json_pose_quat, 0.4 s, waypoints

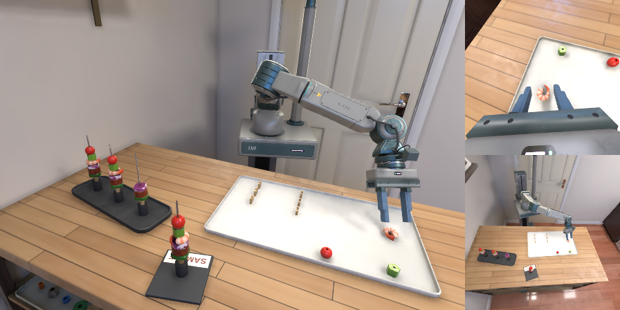R 695 290 61, 57 6 -82, 11 -99 0, 45. Camera 1259 -88 471, -90 -5 -42, -7 100 3
{"arm": {"position": [0.695, 0.290, 0.061], "rotation": [0.015, -0.952, -0.053, -0.300], "gripper": 0.045}}

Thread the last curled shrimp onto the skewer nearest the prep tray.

{"arm": {"position": [0.694, 0.291, 0.022], "rotation": [0.021, -0.952, -0.061, -0.300], "gripper": 0.041}}
